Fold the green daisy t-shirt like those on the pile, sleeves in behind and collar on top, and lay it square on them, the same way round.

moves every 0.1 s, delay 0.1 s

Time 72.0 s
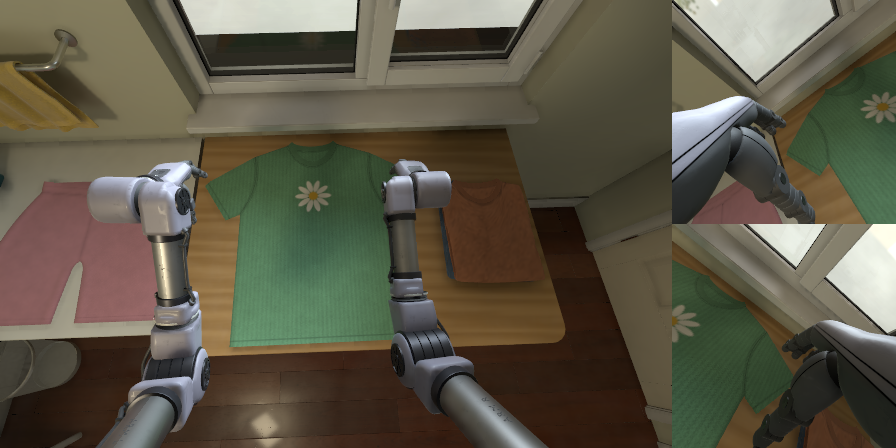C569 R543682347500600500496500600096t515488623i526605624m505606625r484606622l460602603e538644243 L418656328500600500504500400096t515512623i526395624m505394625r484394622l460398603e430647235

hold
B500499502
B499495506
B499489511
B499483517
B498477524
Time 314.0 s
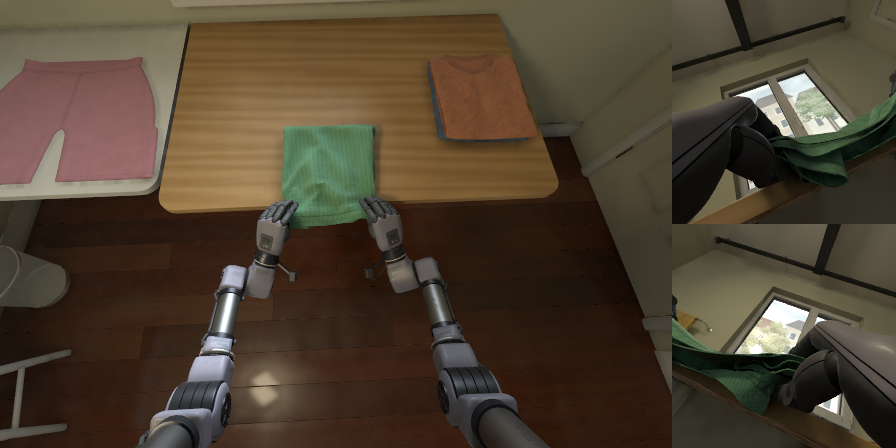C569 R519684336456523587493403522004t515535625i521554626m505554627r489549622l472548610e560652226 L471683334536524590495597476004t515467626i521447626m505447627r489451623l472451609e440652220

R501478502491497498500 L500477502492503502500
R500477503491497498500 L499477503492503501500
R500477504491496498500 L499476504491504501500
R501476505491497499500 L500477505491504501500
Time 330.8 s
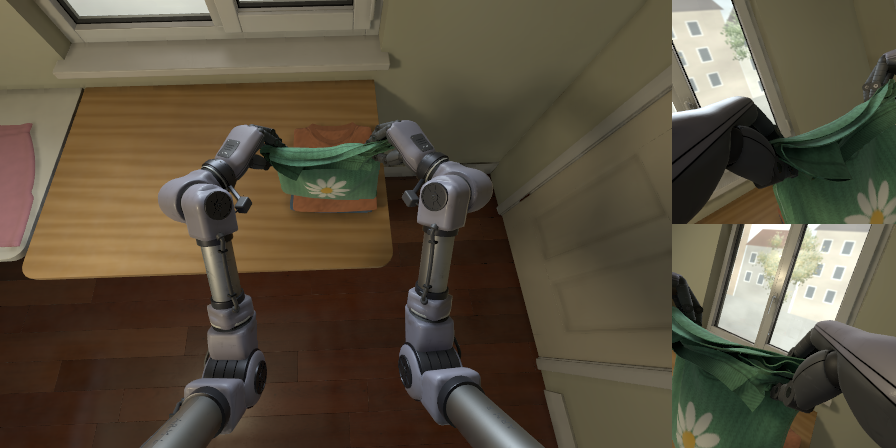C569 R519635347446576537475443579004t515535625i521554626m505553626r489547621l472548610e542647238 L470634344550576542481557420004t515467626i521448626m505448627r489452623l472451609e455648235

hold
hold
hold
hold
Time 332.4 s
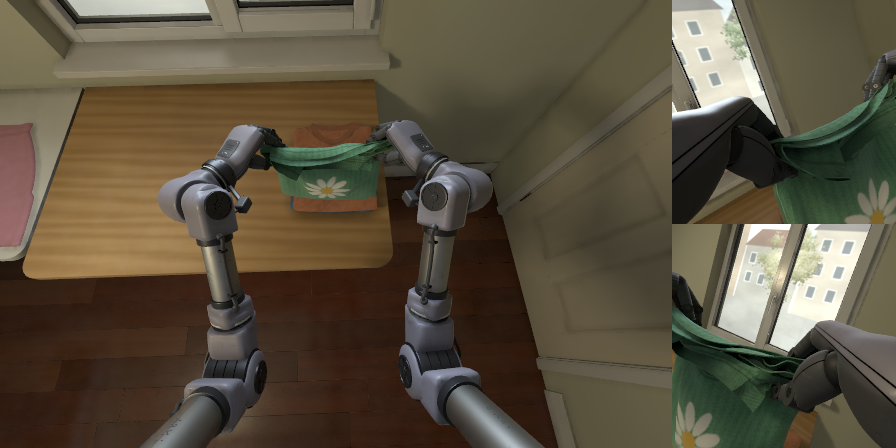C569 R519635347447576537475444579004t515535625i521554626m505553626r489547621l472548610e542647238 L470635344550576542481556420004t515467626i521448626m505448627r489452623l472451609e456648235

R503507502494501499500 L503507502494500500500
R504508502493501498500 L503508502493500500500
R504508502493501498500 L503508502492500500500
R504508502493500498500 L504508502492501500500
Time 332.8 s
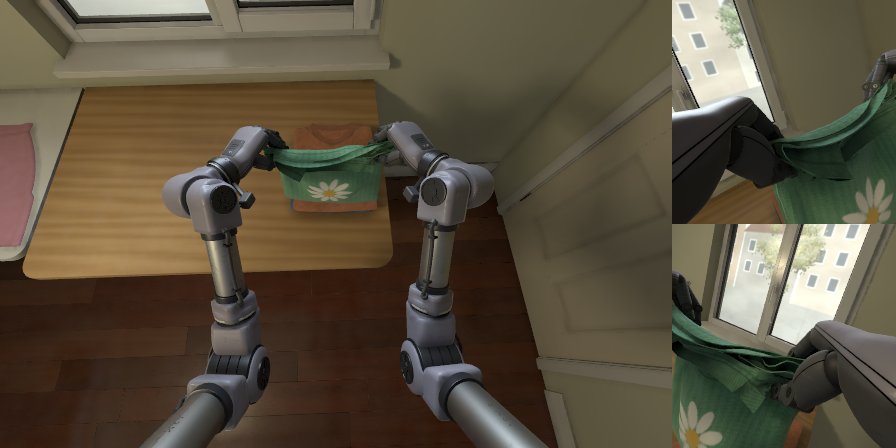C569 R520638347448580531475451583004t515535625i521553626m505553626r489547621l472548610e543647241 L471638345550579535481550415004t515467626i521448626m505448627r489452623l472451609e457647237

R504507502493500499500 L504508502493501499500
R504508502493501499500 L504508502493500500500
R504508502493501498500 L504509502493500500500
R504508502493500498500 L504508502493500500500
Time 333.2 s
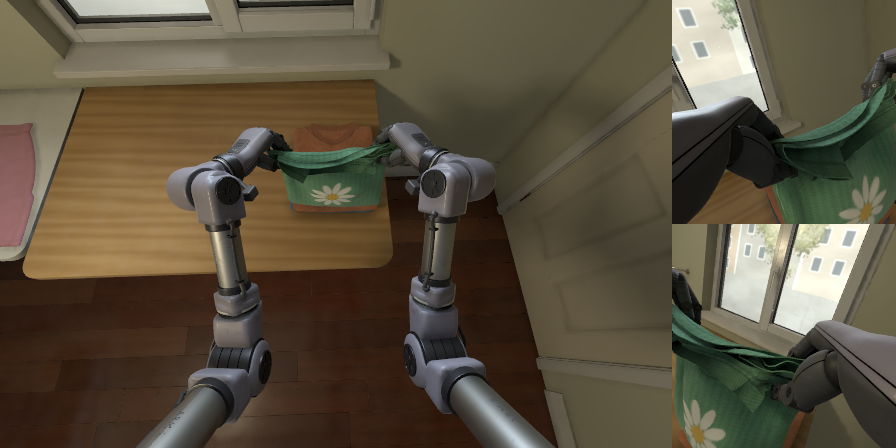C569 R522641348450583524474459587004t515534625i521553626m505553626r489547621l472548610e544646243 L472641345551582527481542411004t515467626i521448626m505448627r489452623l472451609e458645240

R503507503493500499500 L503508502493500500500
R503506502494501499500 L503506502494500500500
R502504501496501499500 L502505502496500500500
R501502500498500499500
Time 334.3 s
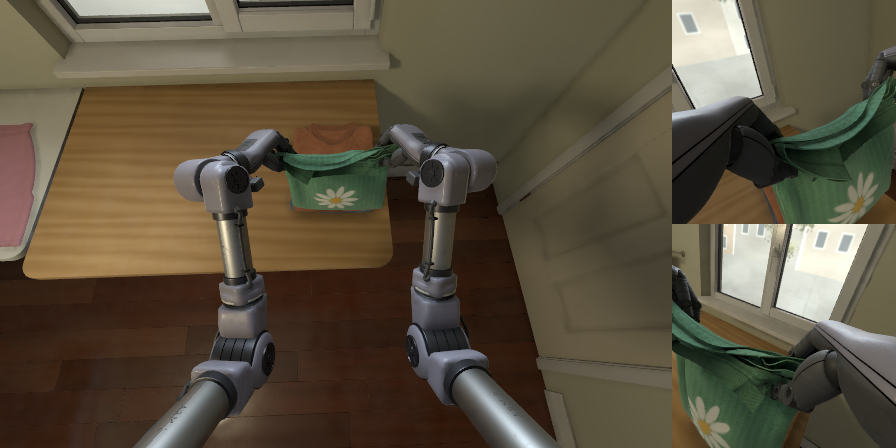C569 R524645348453587514474471592004t515534625i521553626m505553626r489547621l472548610e545644247 L474646346551585517481530406004t514467626i521448626m505448627r489452623l472451609e459644243

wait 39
R499504501499500500500 L499503501499500500500
R497508502498500500500 L497507502498500500500
R496510504497500500500 L496510503497500501500
R496511506497500500500 L495511505497500501500
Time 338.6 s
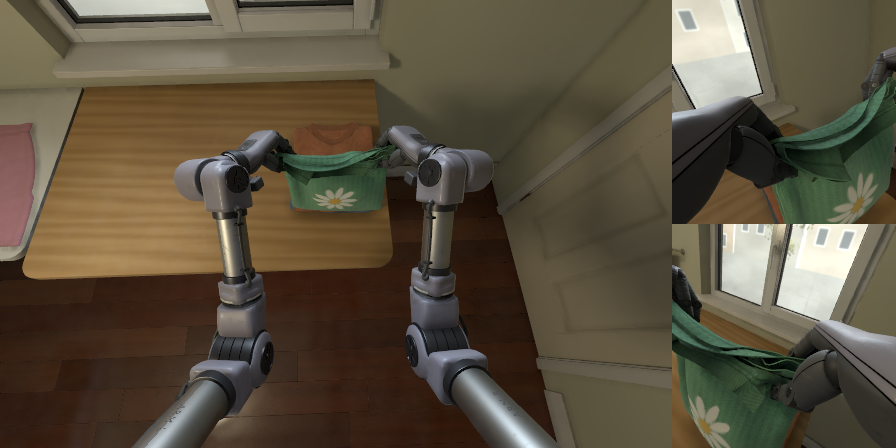C569 R523648349453587512474473593004t515534625i521553626m505553626r489547621l472548610e545644247 L474647346551585515481528406004t514467626i521448626m505448627r489452623l472451609e459644243

R497509509497500499500 L497509508497500501500
R498507511 L499507511497500501500
R500504514498500499500 L500504515
R501504516497500499500 L500503517498500500500
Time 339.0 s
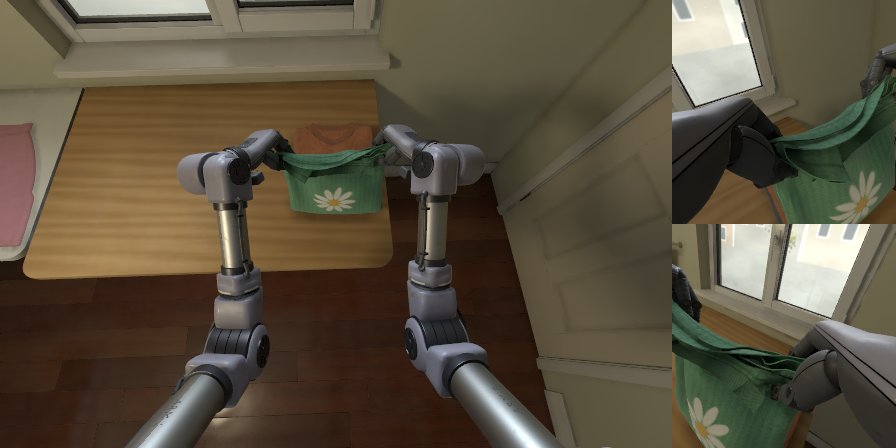C569 R522651353453588509474476593004t515534625i521553626m505553626r489547621l472548610e544642250 L473651350549586512481524405004t514467626i521448626m505448627r489452623l472451609e457642246

R500503518 L500503518497500501500
R500503518498501499500 L499503518
R500504516498501499500 L500504517498500501500
R500504516498500499500 L499504516498500501500
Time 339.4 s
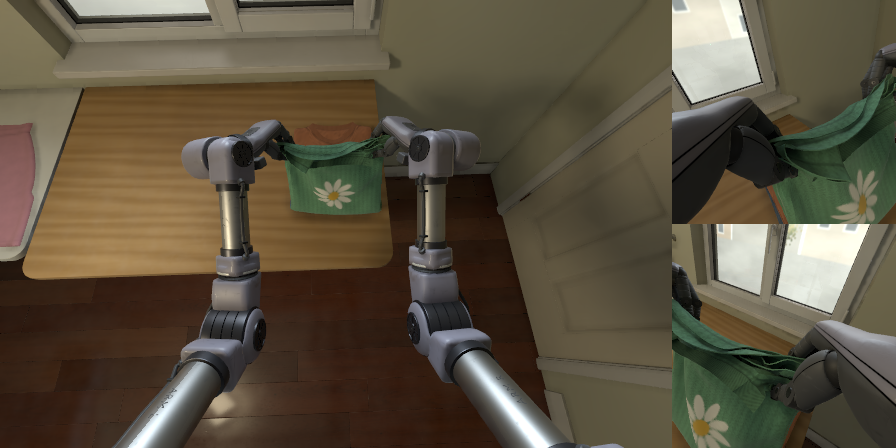C569 R522653360454589506474480594004t515534625i521553626m505553626r489547621l472548610e545639256 L473653357549587509480521404004t514467626i521448626m505448627r489452623l472451609e455639253

R500505515498500498500 L500504515498500501500
R500504515 L500505515498500501500
R499505514498500499500 L500505515498500501500
R500505515498500499500 L499505515499499501500
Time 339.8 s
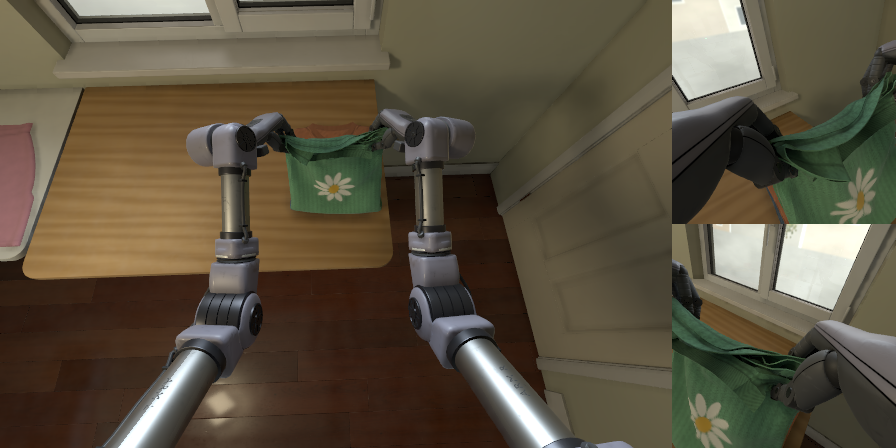C569 R522655366456590504473483595004t515534625i521553626m505553626r489547621l472548610e545634262 L473655364548588506480517404004t514467626i521448626m505448627r489452623l472451609e454634259

R500505515499500498500 L500505515499499502500
R500506514499501498500 L500506515498500502500
R499506514499501499500 L500506515
R499507514499500499500 L499507514499500501500
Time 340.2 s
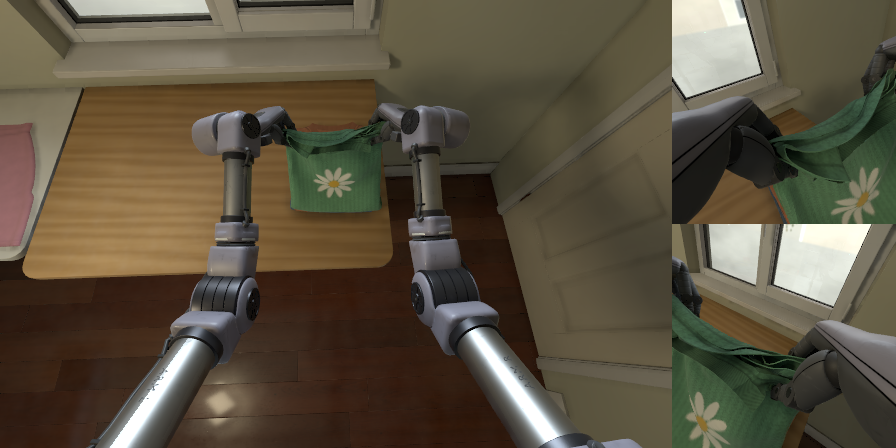C569 R522657372458591502473486595004t515534625i521553626m505553626r489547621l472548610e546630268 L473657370546589504480515403004t514467626i521448626m505448627r489452623l472451609e454629264

R500508513499500499500 L500508513499500501500
R500508513499500498500 L500507514499500501500
R500508513499500498500 L499508514499500501500
R499508514499500499500 L499508513499499501500
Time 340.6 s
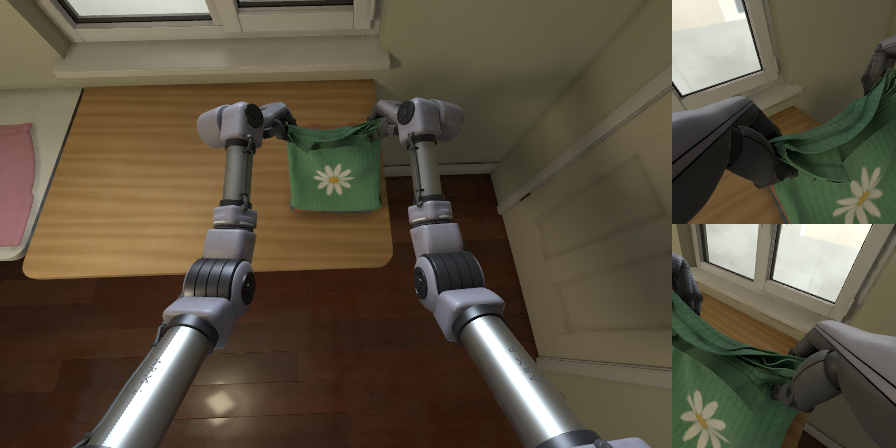C569 R522660377459591500473488595004t515534625i521553626m505553626r489547621l472548610e546624273 L473660375545589502479513403004t514467626i521448626m505448627r489452623l472451609e453623270

R500509513499500499500 L500509512499499501500
R500510512 L500510513499500501500
R500508511499500499500 L499508511
R499506508 L499505508500500501500
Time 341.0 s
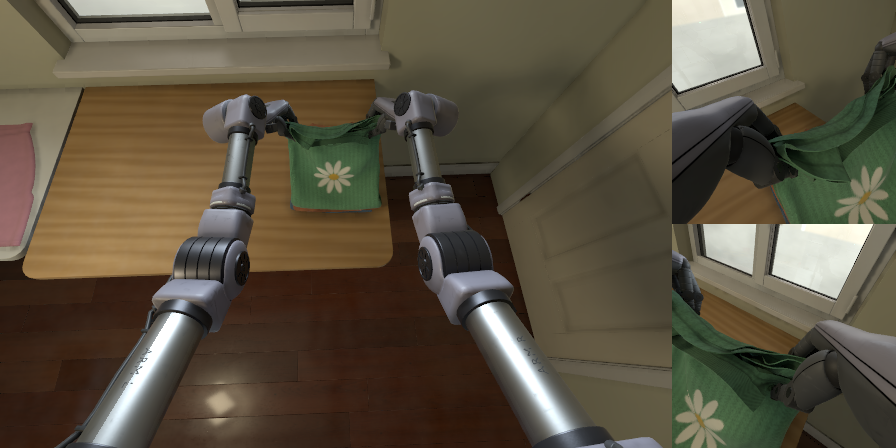C569 R521665383460592499472489596004t515534625i521553626m505553626r489547621l472548610e546616280 L472665381544590501479511403004t514467626i521448626m505448627r489452623l472451609e452615276

R500502504500501499500 L500503503
hold
R500501499
hold
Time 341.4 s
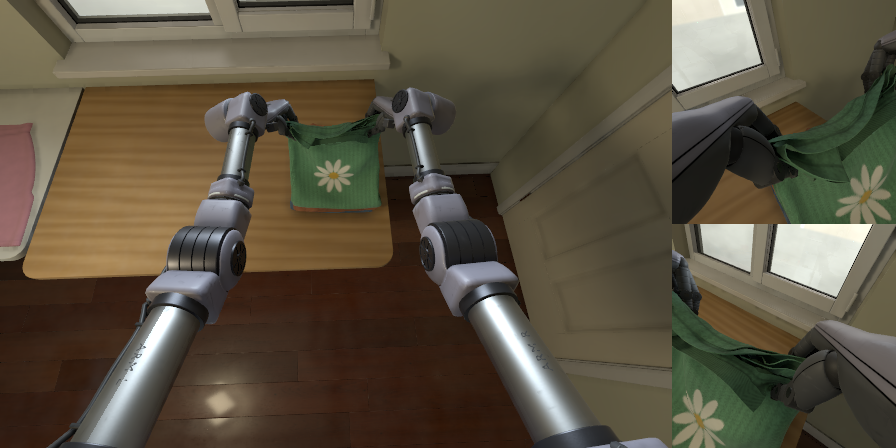C569 R521666384461592499473490596004t515534625i521553626m505553626r489547621l472548610e546612283 L472666382543590501479511403004t514467626i521448626m505448627r489452623l472451609e451610279

hold
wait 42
R500500500501499501500 L500500500500501499500
R501500499501498503500 L500501500501501498500
R502501498502497505500 L499501499502502496500
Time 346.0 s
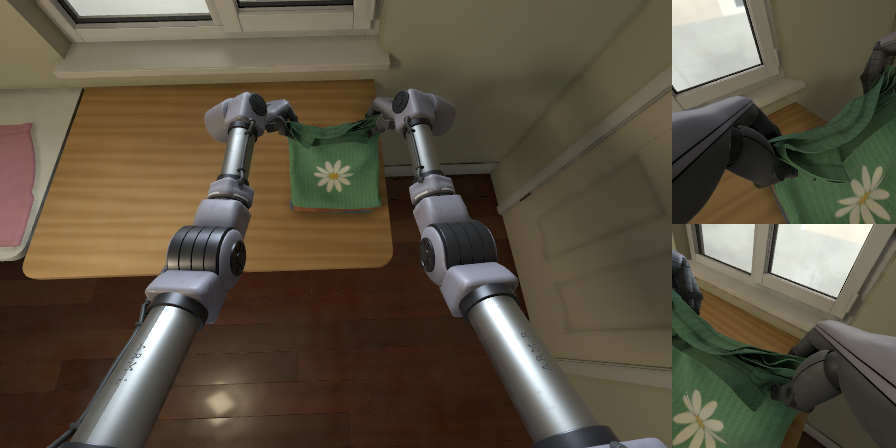C569 R521666384460592499472489595004t515534625i521553626m505553626r489547621l472548610e546612282 L472666382544590501479511403004t514467626i521448626m505448627r489452623l472451609e451610279

R502502498503496506500 L499502498503503495500
R501502498503496506500 L499501498504504494500
R501501499503496507500 L500501498504504494500
R502501498503496507500 L499502498503504494500
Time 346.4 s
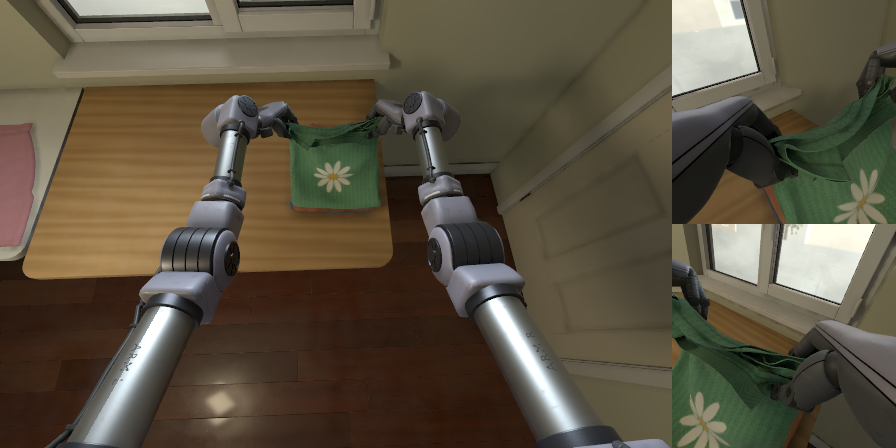C569 R521667383453588500469483593004t515534625i521553626m505553626r489547621l472548610e549613282 L472666382550586504476518405004t514467626i521448626m505448627r489452623l472451609e449611279

R502501498503496506500 L499502498503503495500
R501501498502497505500 L499500499503503495500
R501501499501498504500 L499500499
R501501500501499503500 L499499500501501498500
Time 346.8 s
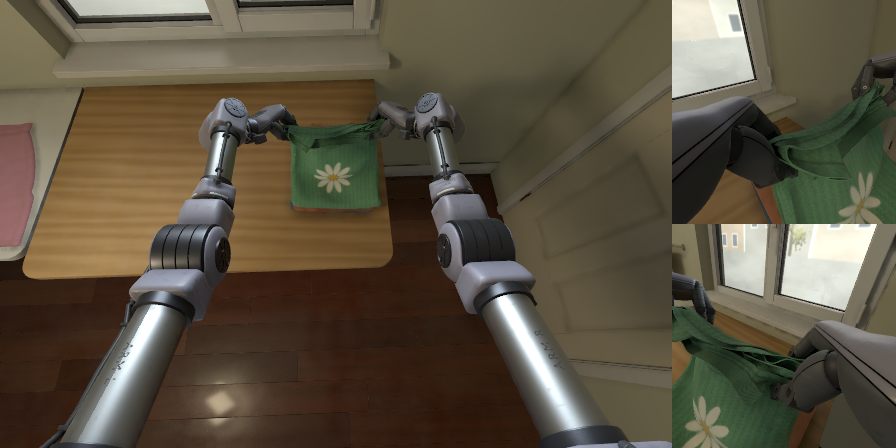C569 R522667383446584501466477591004t515535625i521553626m505553626r489547621l472548610e553611283 L472667381556583505473524407004t515467626i521448626m505448627r489452623l472451609e445610280

hold
R500500500500500500500
hold
hold
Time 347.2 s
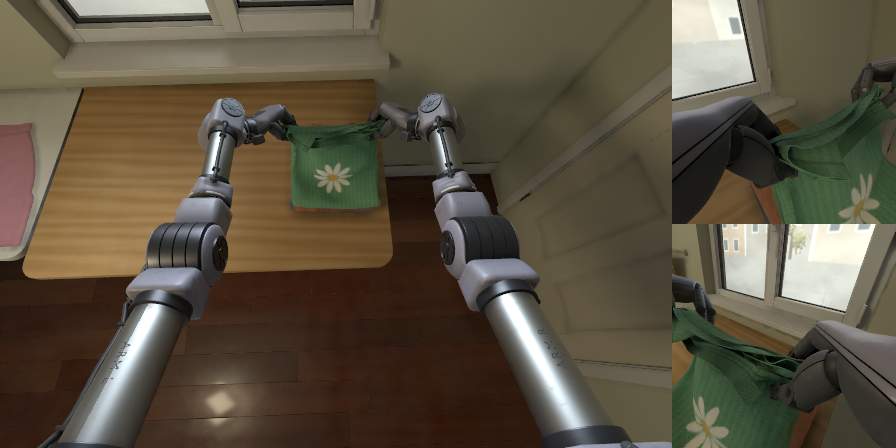C569 R522667383444583501466476591004t515535625i521553626m505553626r489547621l472548610e554610284 L472667381557582505473525407004t515467626i521448626m505448627r489452623l472451609e445609280

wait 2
R500500499 L500500499
R500500498 B501500500
R500500497 L500500497 B502500500
R499500497 L500499498 B503500500
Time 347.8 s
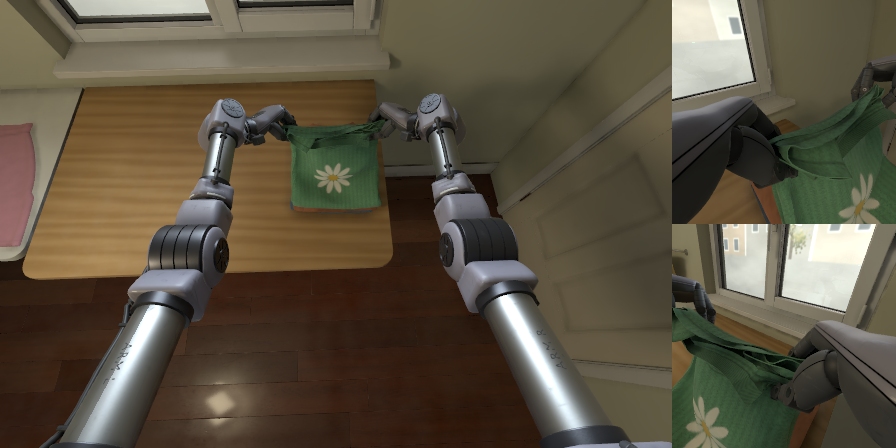C569 R522667382444583501466476591004t515535625i521553626m505553626r489547621l472548610e554612283 L472667380557582505473524407004t515467626i521448626m505448627r489452623l472451609e445610280

R500500496 L500500496 B504500500
R500500496 L500500496 B505500500
R500500495 L500500495 B505500500
R500499495 L500499494 B506500500
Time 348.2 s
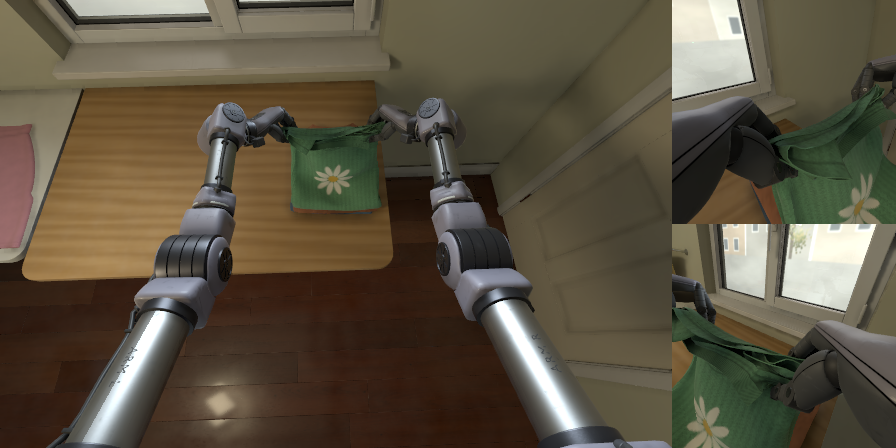C569 R522667381444583501466476591004t515535625i521553626m505553626r489547621l472548610e554616281 L472667379557582505473524407004t515467626i521448626m505448627r489452623l472451609e445615277

R500500493 L500500493 B506500500
R500500492 L500500492 B507500500
R499500492 L500499492 B508500500
R500501491 L499500491 B509500500
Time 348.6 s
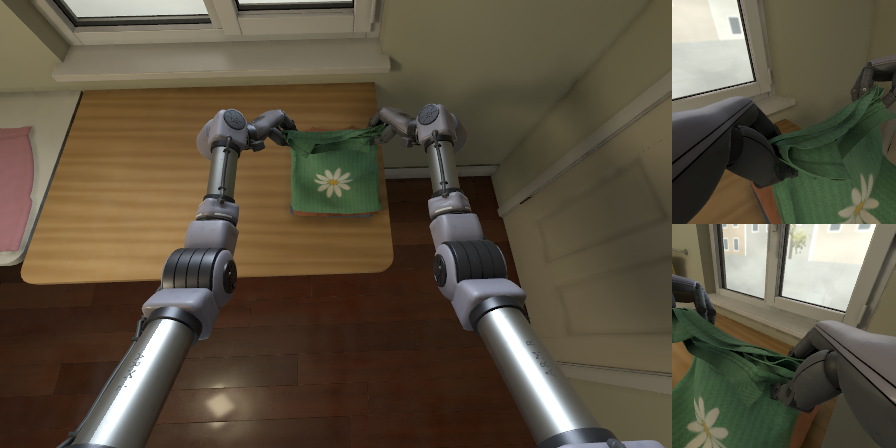C569 R522667378444583501466476591004t515535625i521553626m505553626r489547621l472548610e554621277 L472667376557582505473525407004t515467626i521448626m505448627r489452623l472451609e446620273

R500499491 L500500491 B509499500
R500500490 L500500489 B510499500
R500500489 L500500489 B511500500
R500500489 L499499490 B511500499
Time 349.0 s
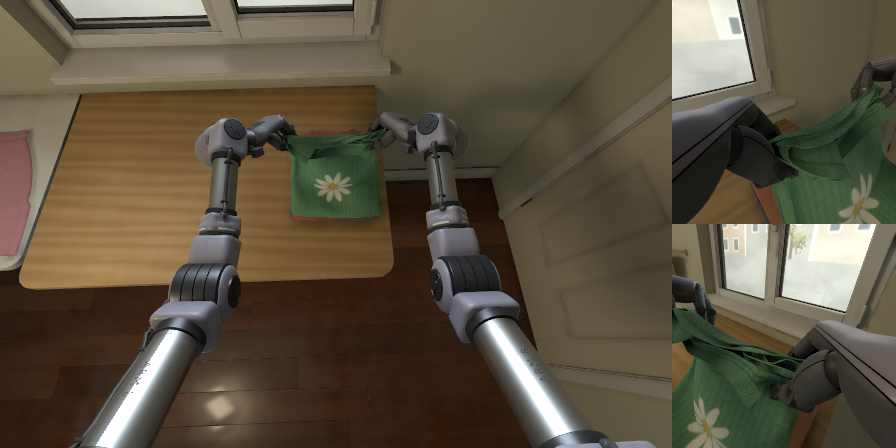C569 R522667374444583501466476591004t515535625i521553626m505553626r489547621l472548610e553626272 L472667372557582505473525407004t515467626i521448626m505448627r489452623l472451609e446626268

R499500488 L499500488 B512500499
R500500487 L500500486 B513499500
R500500487 L500500487 B513499500
R500500487 L499500487 B513499500
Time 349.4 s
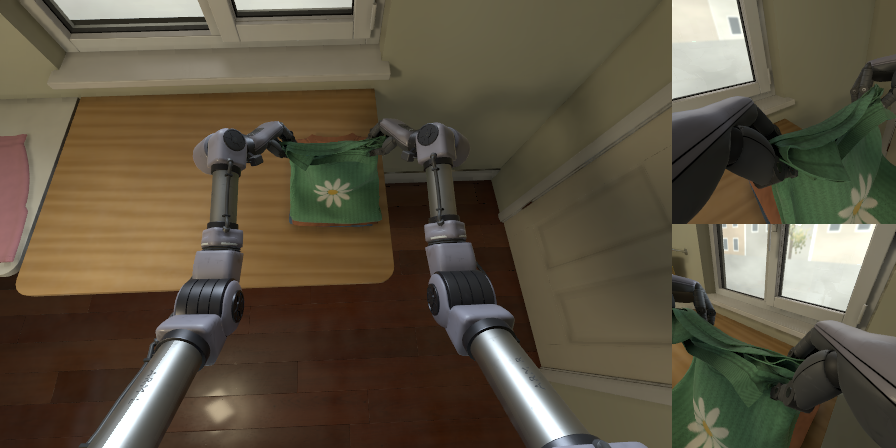C569 R522667369444583501466476591004t515535625i521553626m505553626r489547621l472548610e553632267 L472667367557582505473525407004t515467626i521448626m505448627r489452623l472451609e447631262

R500500485 L500501485 B514500500
R500500485 L500500485 B515500500
R499500485 L500499486 B515500500
R500500485 L500500485 B516499500
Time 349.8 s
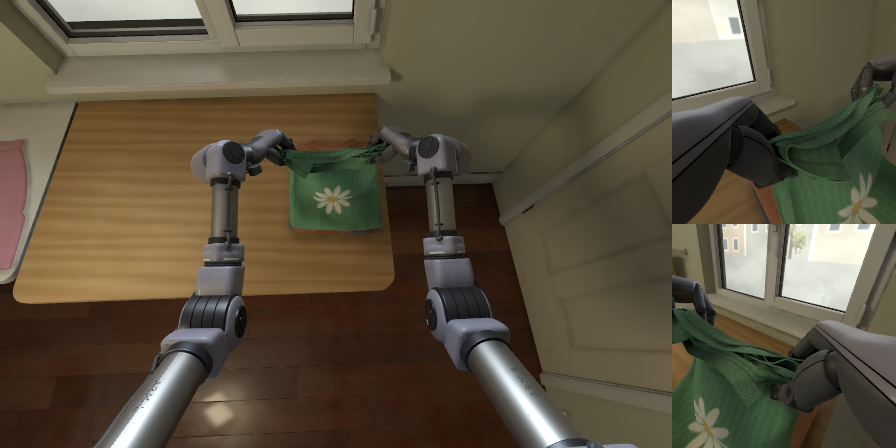C569 R522667363444583501466476591004t515535625i521553626m505553626r489547621l472548610e553637261 L472667361557582505473525407004t515467626i521448626m505448627r489452623l472451609e447636257

R500500484 L500501483 B516499500
R500500484 L499499484 B516499499
R499500483 L500499483 B516500499
R499500482 L500500482 B517500500
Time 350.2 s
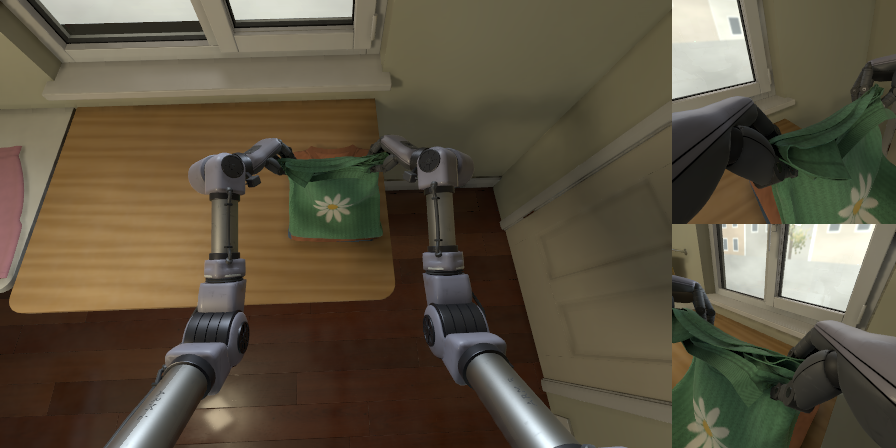C569 R522667356445583501466476591004t515535625i521553626m505553626r489547621l472548610e553641254 L472667354557582505473525407004t515467626i521448626m505448627r489452623l472451609e448641250

R500500483 L500500482 B518500500
R500499484 L499500484 B517499500
R500500482 L500500483 B517499500
R500501481 L500501481 B518499500
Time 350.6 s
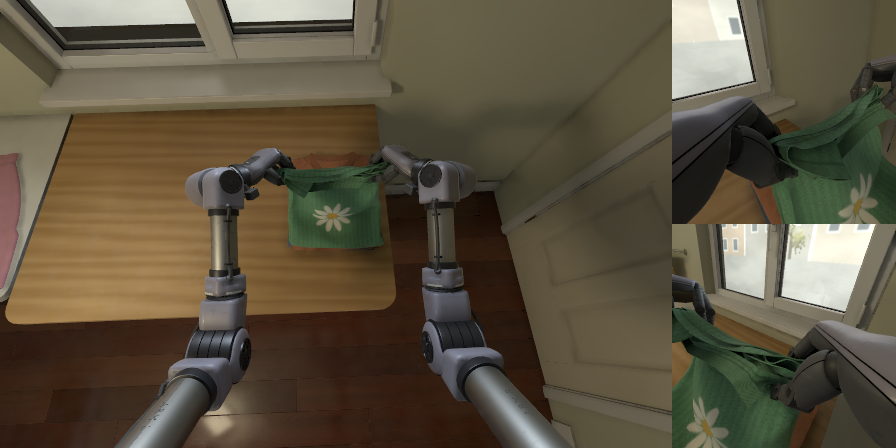C569 R521667349444583501466476591004t515535625i521553626m505553626r489547621l472548610e552645247 L472667347557582505473525407004t515467626i521448626m505448627r489452623l472451609e448645243

R500500482 L500500482 B518500500
R500499483 L500499483 B518500500
R499500482 L499500482 B518499500
R499500481 L500500481 B518499499
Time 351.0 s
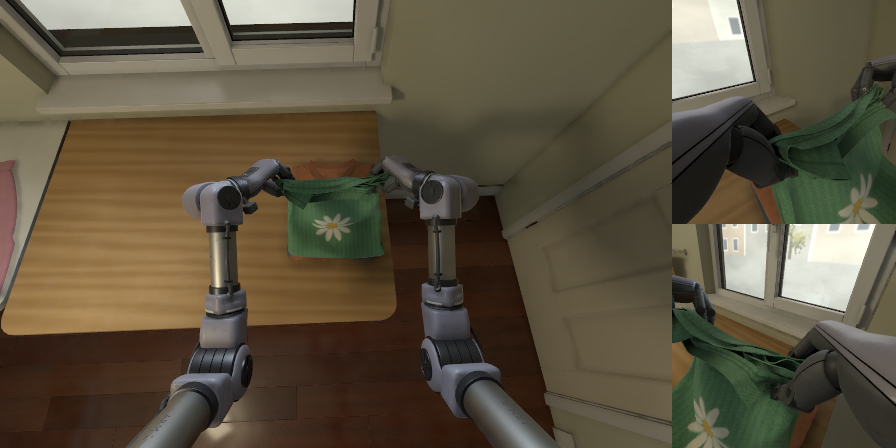C569 R521667341444583501466476591004t515535625i521553626m505553626r489547621l472548610e552648240 L472667339557582505473525407004t515467626i521448626m505448627r489452623l472451609e449648236

R500499483500499500500 L500499482 B518499499
R500500481 L500500481 B518500500
R500500482 L499500482 B518500500
R500500482 L500500482 B518499500
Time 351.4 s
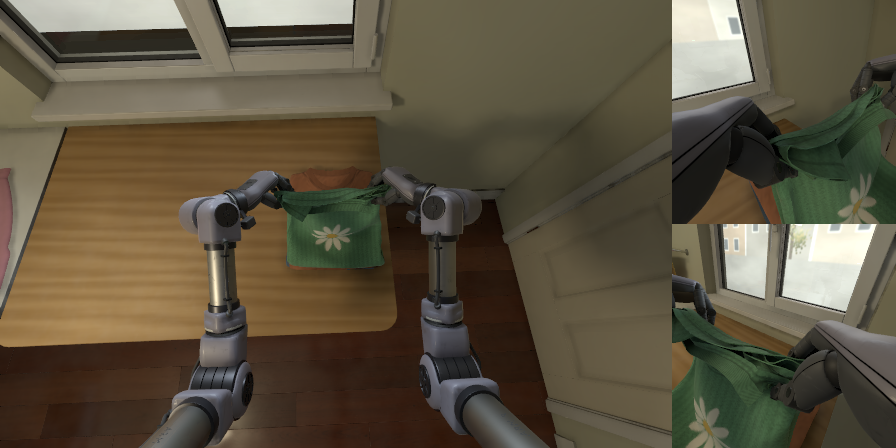C569 R521667334445583501465476590004t515535625i521553626m505553626r489547621l472548610e551650234 L472667332557582505473525407004t515467626i521448626m505448627r489452623l472451609e449650230

R500500482 L500500482 B518499500
R500500483 L501500482 B518499500
R499500482 L499500482 B518500499
R499500482 L499500482 B518500499
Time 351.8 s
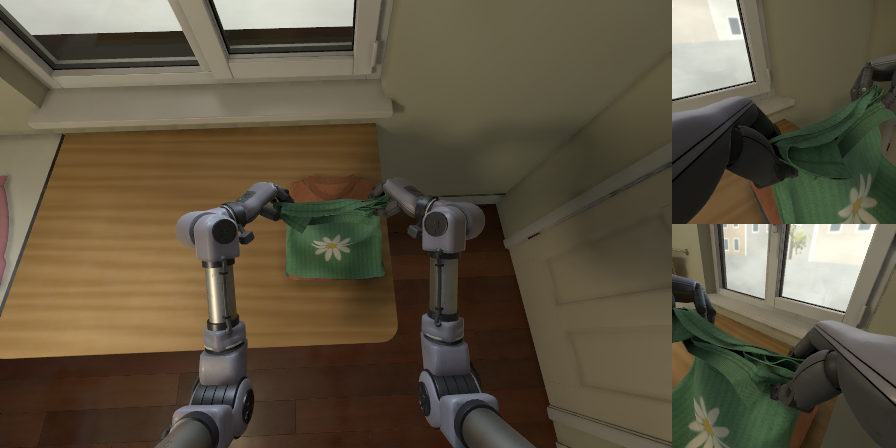C569 R521667326445583501465476590004t515535625i521553626m505553626r489547621l472548610e550652226 L472667324557582505473525407004t515467626i521448626m505448627r489452623l472451609e450652221

R500500483 L500500483 B517499500
R500500483 L500500482 B517499500
R501500483 L500500484 B516499500
R500500483 L499500484 B516500500
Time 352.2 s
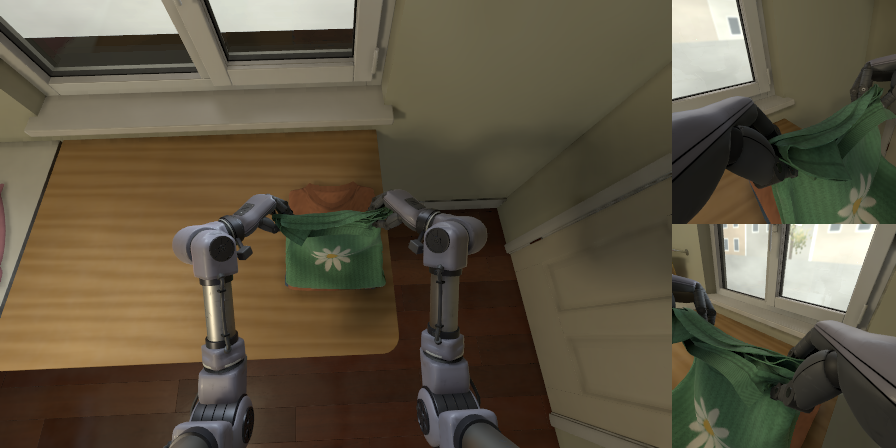C569 R521667319444583501465476590004t515535625i521553626m505553626r489547621l472548610e550653220 L472667317557582505473525407004t515467626i521448626m505448627r489452623l472451609e450653215

R499500484 L499500484 B516500500
R500500484 L500500484 B516500500
R500500485 L500500484 B515499500
R500500486 L500500485 B514499500
